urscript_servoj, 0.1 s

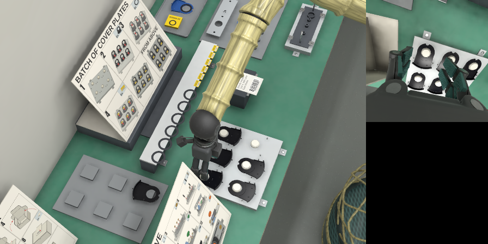R joints 116 14 51 89 -60 -62 -97, 794 29 96, 0 1 -100, -42 -91 -1, 73. Torso joints 579. Base. Camera 828 912 1716, 2 -54 -84, -100 3 -4
servoj([2.0327, 0.2519, 0.8969, 1.5539, -1.0502, -1.0828, -1.6894])
rq_move(88)
set_torso([0.579])
set_base([0.000, 0.000, 0.0000])

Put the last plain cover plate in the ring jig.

servoj([2.0241, 0.2487, 0.9118, 1.5482, -1.0590, -1.0929, -1.6876])
